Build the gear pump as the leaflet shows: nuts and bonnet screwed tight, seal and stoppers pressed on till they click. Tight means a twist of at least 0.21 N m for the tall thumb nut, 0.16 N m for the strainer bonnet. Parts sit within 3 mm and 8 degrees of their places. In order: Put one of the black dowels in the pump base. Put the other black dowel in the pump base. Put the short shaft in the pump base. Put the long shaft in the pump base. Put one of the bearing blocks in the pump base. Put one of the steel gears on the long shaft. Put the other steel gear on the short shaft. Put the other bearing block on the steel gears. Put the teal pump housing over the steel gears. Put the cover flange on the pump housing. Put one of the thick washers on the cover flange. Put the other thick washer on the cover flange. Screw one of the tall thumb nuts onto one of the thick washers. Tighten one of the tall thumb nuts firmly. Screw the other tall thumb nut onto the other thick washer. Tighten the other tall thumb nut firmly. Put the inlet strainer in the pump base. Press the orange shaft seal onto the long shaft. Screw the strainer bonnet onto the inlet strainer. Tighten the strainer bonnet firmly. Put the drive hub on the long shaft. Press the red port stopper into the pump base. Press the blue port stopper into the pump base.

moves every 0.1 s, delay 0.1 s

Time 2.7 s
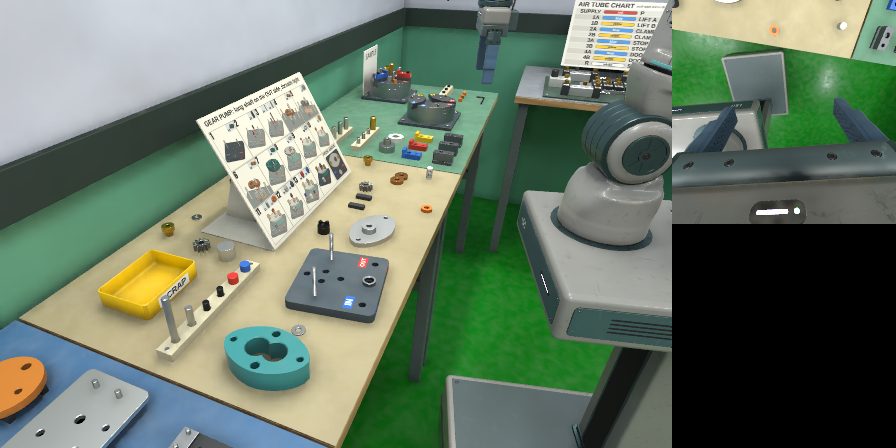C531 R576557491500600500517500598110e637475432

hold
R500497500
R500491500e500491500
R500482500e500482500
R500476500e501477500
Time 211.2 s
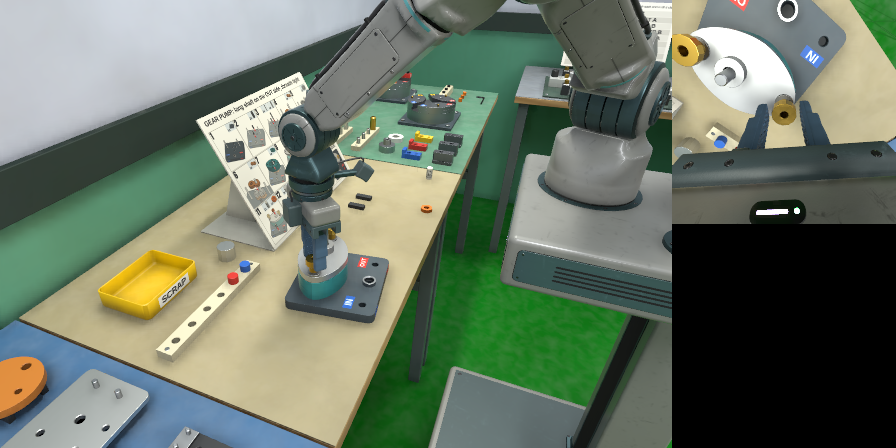C531 R490614407500600500561500421034e549496380

R500500500500441500500
R500500500499441500500
R500500500499440500500
R500499500500440500500e496491520
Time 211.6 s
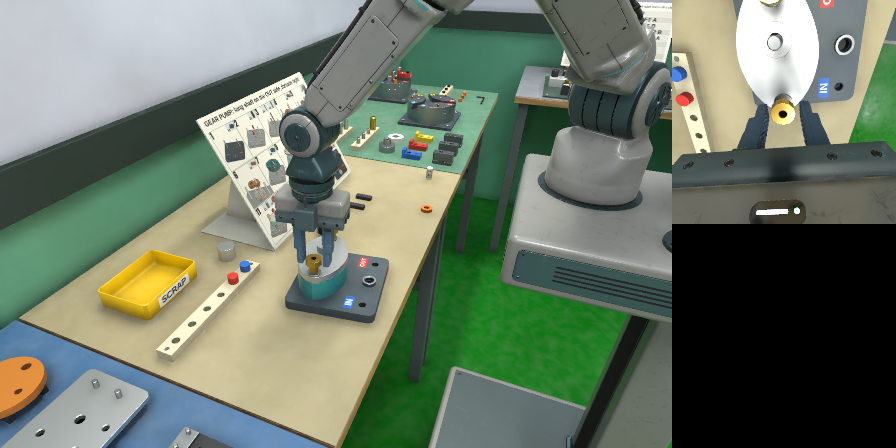C531 R490614407500600500600500495034e547490390

R500499500500441500500
R500500500500441500500
R500500500500441500500
R500500500500441500500
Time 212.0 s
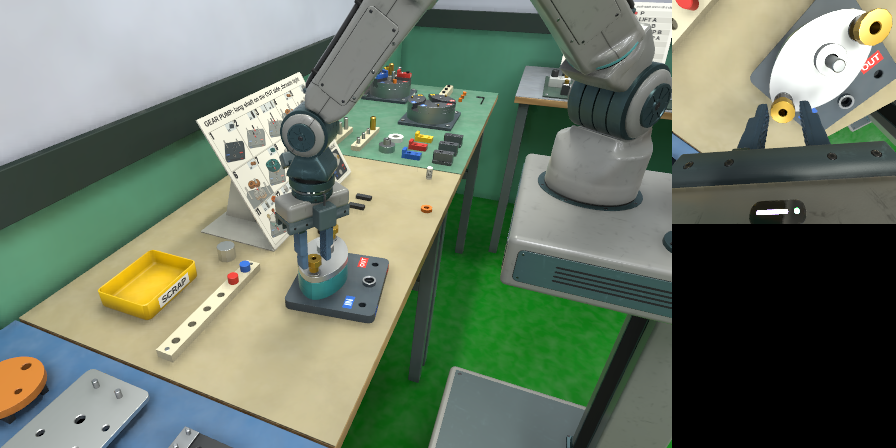C531 R490614407500600500569501573034e546487399

R501500500500440500500
R500500500500440500500
R500500500500441500500
R500499500500441500500
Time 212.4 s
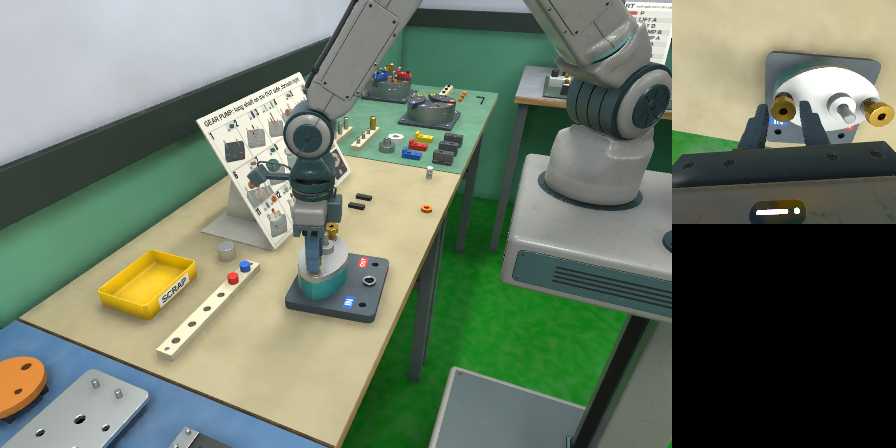C531 R490614407500600499478500598034e544485409

R500499500500441500500e497498519
R500500500500441500500
R500500500500441500500
R500500501500441500500
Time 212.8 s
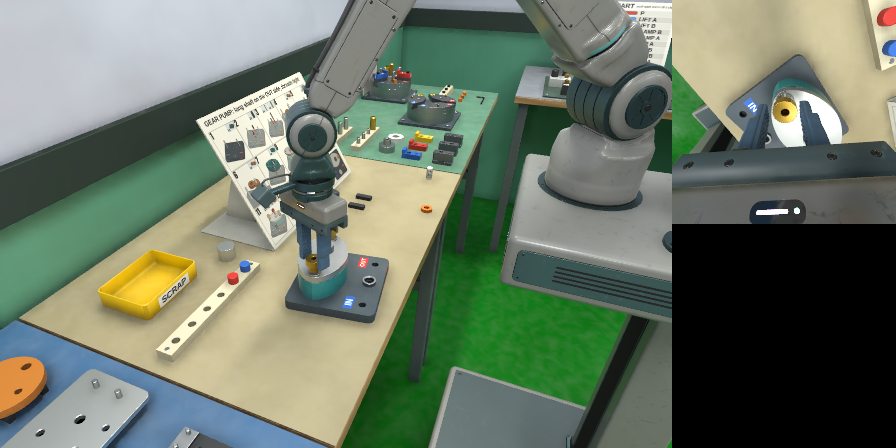C531 R490614407500600499417500556034e542485418

R501500501500441500500
R501500500500441500500
R500500499500441500500
R500500500500440500500
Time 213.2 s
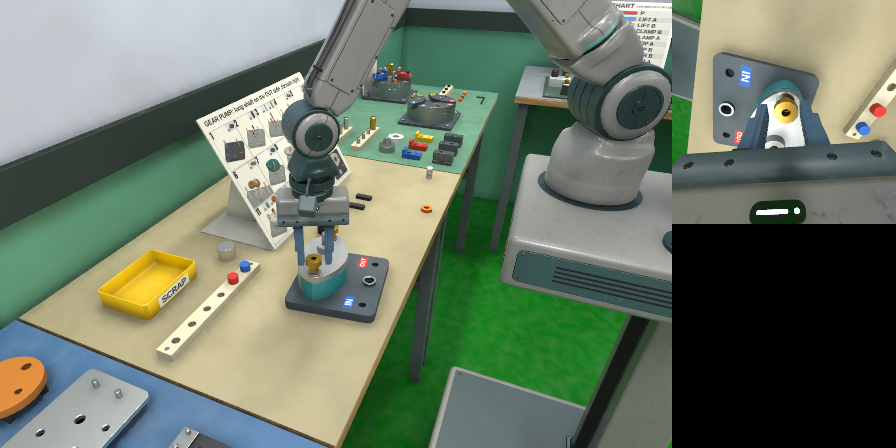C531 R490614407500600499404500473034e540485427

R500500500500440500500e496504520
R501500500500441500500
R500500499500441500500
R500500501500441500500
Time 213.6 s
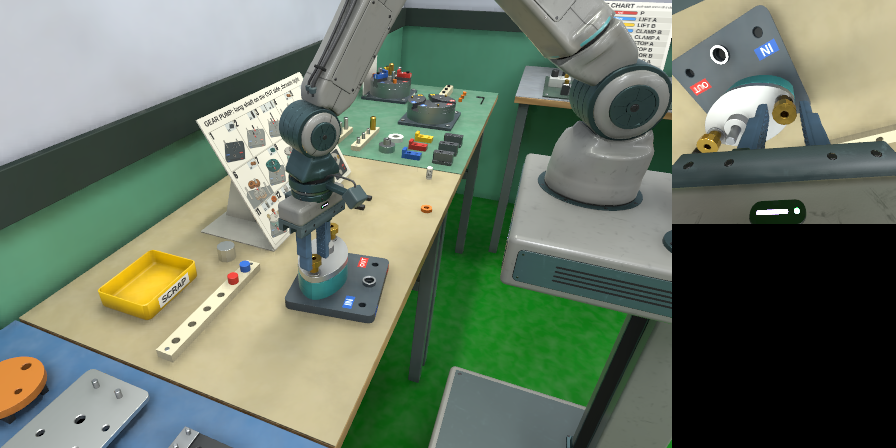C531 R490614407500600500468500405034e539487436

R500500501499443500500
R501500500499456500500
R500500500500472500500
R500500499500486500500
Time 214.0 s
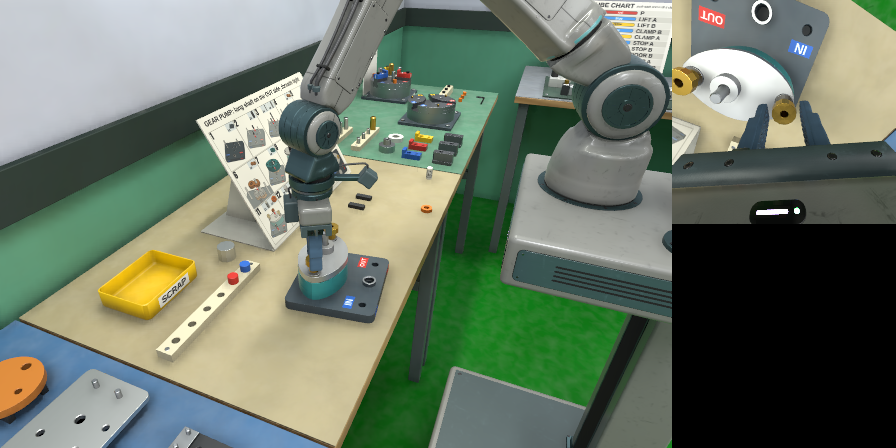C531 R490614407500600500521500402034e537490444

hold
R500500500
hold
R500500500500502500483
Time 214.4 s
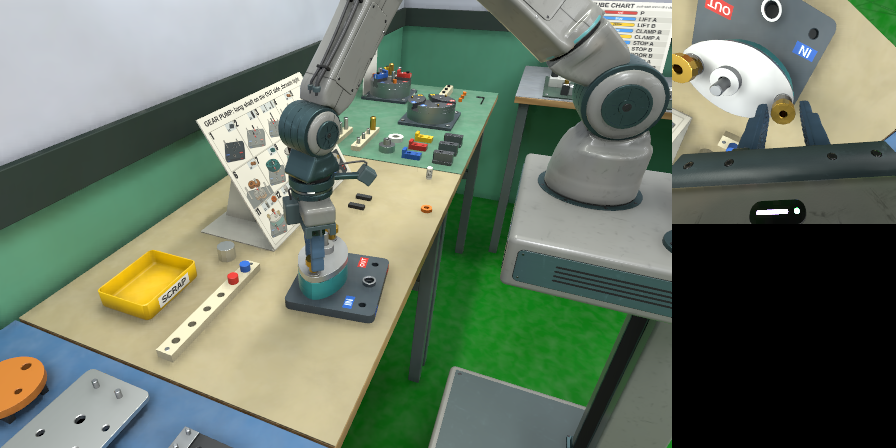C531 R490614407500600499526499403034e537491445

R500500500500509500500
R501500499500519500500
R501500499500536500500
R500500500500551500500e504491478
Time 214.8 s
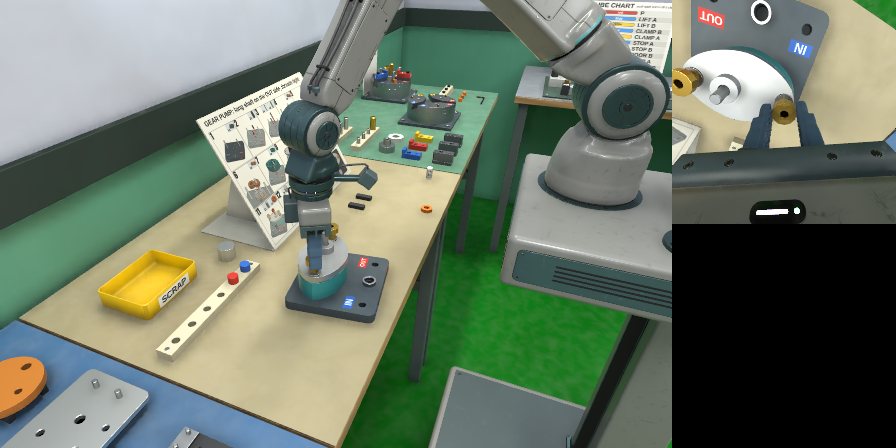C531 R490614407500600499488499401026e538489441

R500500500500558500500
R500500500500560500500
R501500500500560500500
R501500501500559500500
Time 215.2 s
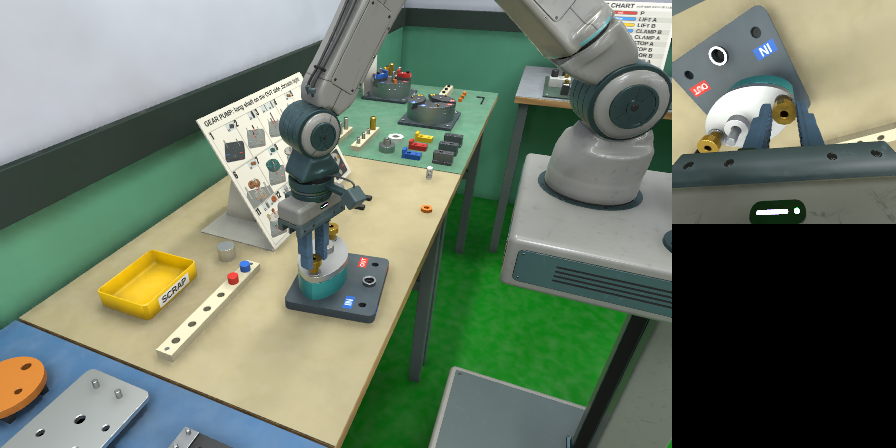C531 R490614407500600499423499437026e539486431

R501500501500559500500
R501500501500560500500
R501500501500560500500
R502500501500559500500e505498475
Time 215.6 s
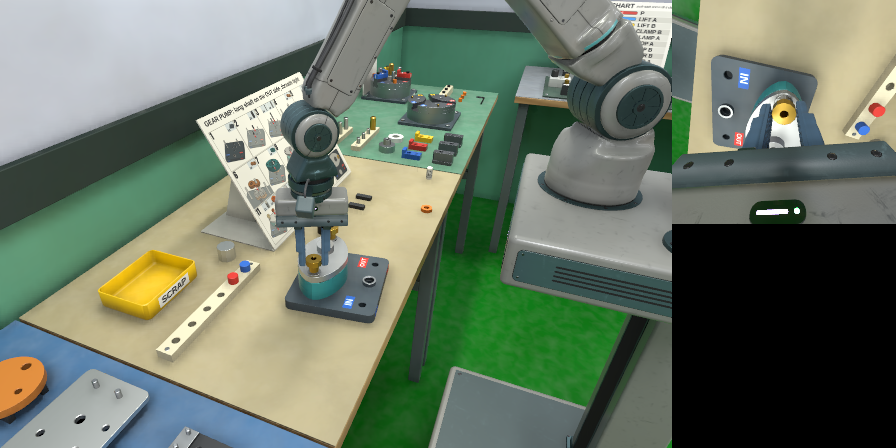C531 R490614406500600499402500518026e541485423

R502500501500559499500
R502500501500560499500
R503500501500560499500
R503500501500559499500
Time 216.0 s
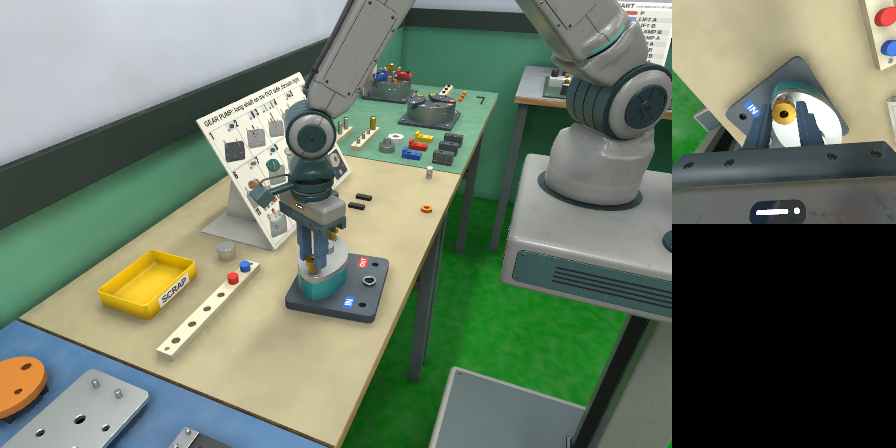C531 R490614407499600499450500587026e543485413

R503500501500559499500
R503500501500559499500
R503500501500560499500
R503500500499560499500e505506475
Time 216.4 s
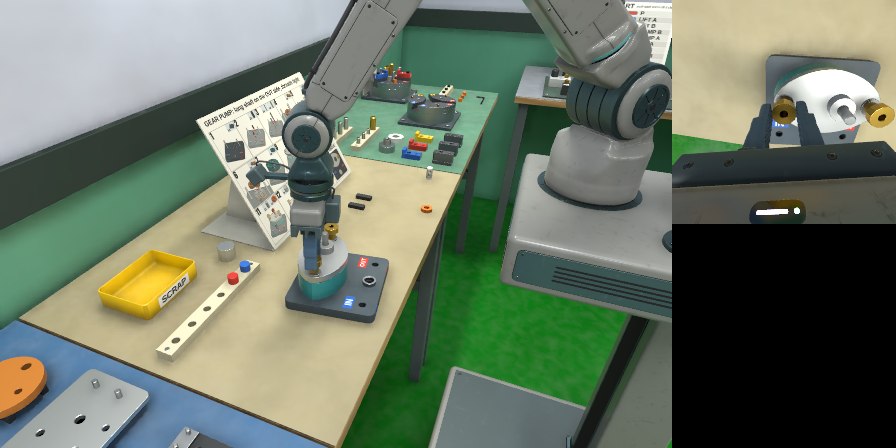C531 R490614407499600500544500590026e544486404

R503500500499559499500
R503500500499559499500
R503500500500559500500
R502500500500559500500
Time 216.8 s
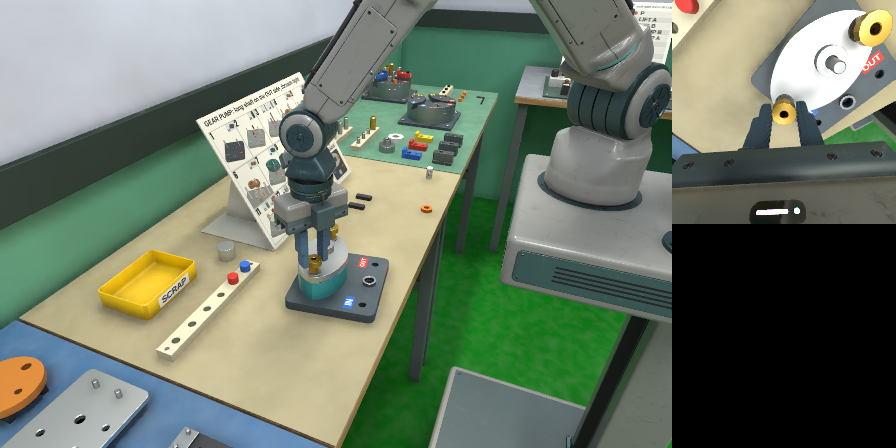C531 R490614407500600500593500536026e546489394

R502500500500560500500
R502500499500560500500
R502500499500559500500
R501500500500559500500
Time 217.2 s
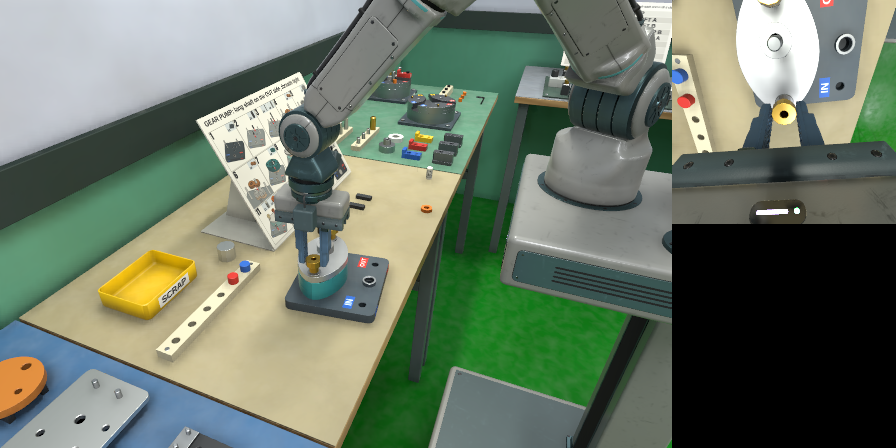C531 R490614407500600500588500452026e548493384

R501500500500560500500e505515477
R501500500500560500500
R500500500500559500500
R500500500500557500500
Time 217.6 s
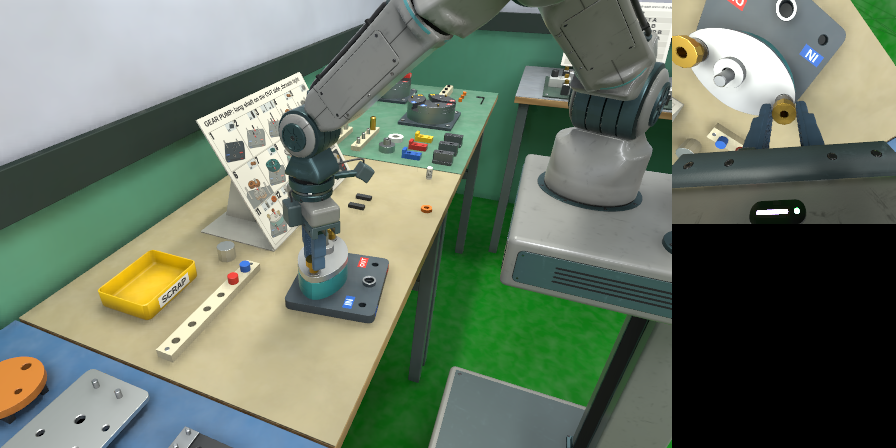C531 R490614407500600500510500401026e550499376

R500500500500544500500e503512485
R500500501500527500515
R500500501500505500508
R501500501500486500500
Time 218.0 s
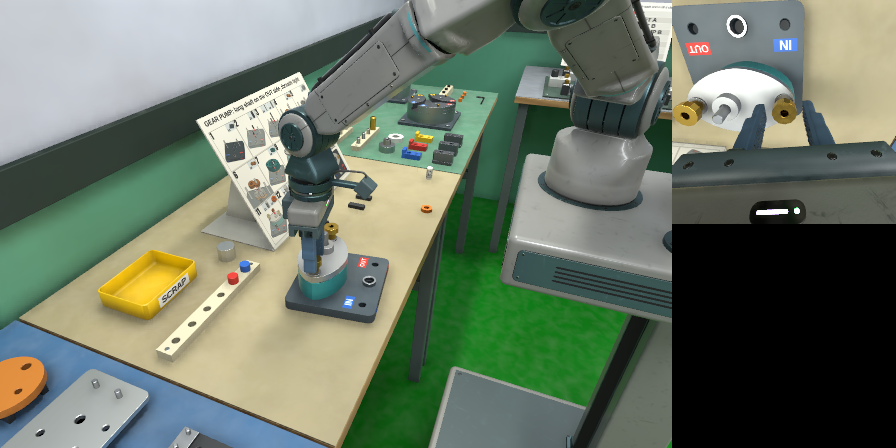C531 R490614407500600500479500402034e551502372

R501500500500465500500
R500500500500449500500e497488515
R500500500500442500500
R500500500500440500500
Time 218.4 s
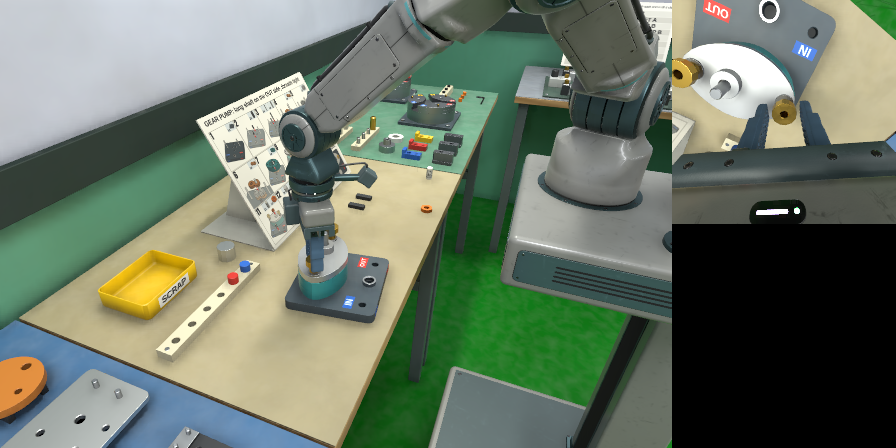C531 R490615407500600500552500414034e550498378

R500499500500440500500
R500499501500440500500e495488520
R500500500500441500500
R501500500500441500500
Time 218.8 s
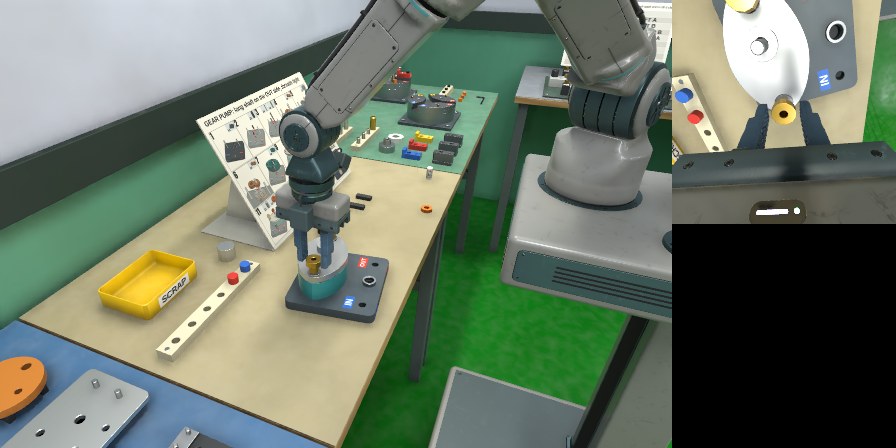C531 R490615407500600500599500484034e548492386

R500499500500441500500
R500499500500440499500
R500500500500440499500
R500500500500441500500
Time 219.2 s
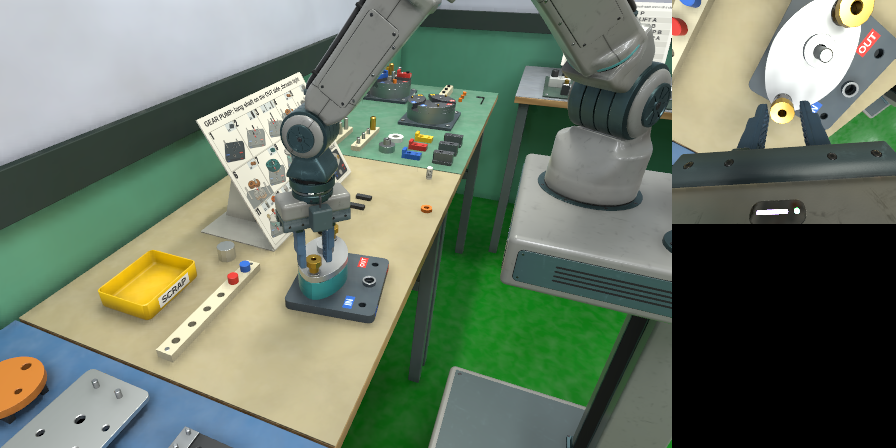C531 R490614407500600500582500557034e546488396

R500500500499441500500e496494521
R500500500500441500500
R500500500500441500500
R501500500500441500500
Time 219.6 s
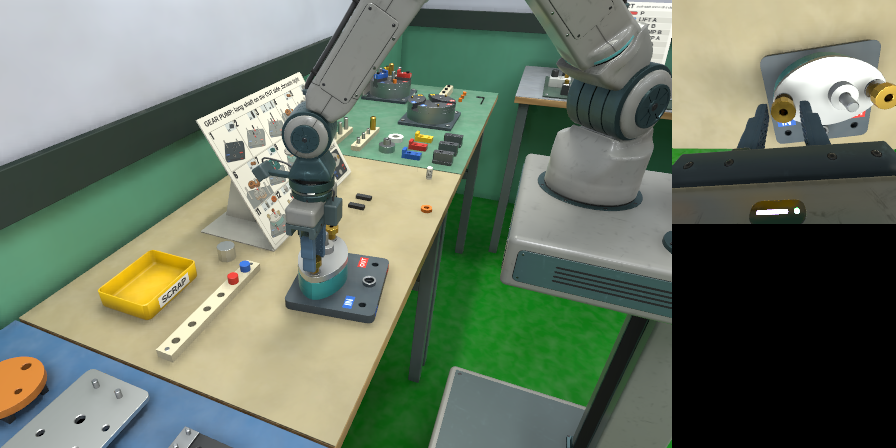C531 R490614407500600500511500599034e544486405

R500499500500440500500
R500499500500440500500
R500500500500441500500
R500500500500441500500
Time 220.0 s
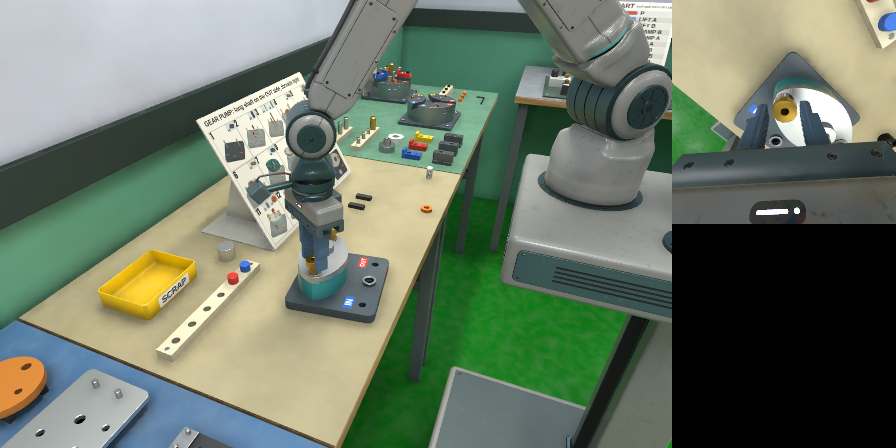C531 R490614407500600499423500564034e542485415

R500500500500441500500
R500500500500441500500
R501500501500441500500e496502519
R500500500500441500500
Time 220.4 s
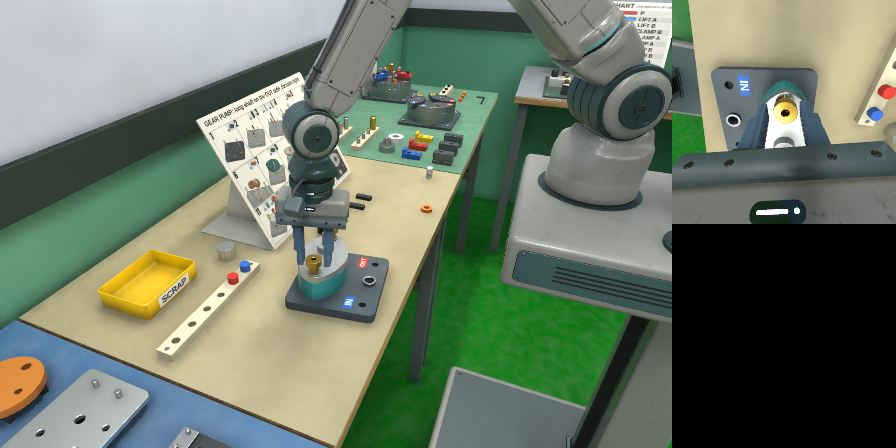C531 R490614407500600499400500494034e541485424

R500500499500441500500
R500500500500441500500
R501500501500441500500
R501500500500441500500
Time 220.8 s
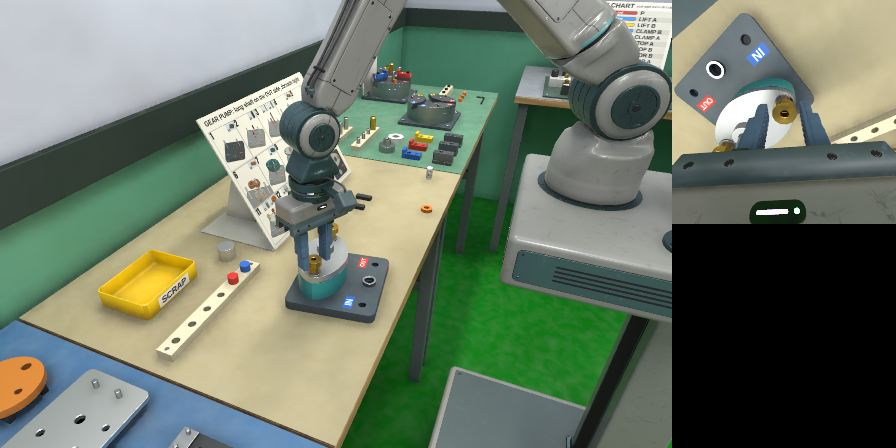C531 R490614407500600500439500420034e539487434

R500500500500441500500
R500500500500443500500
R500500500499456500500
R500500500499471500500e499504509
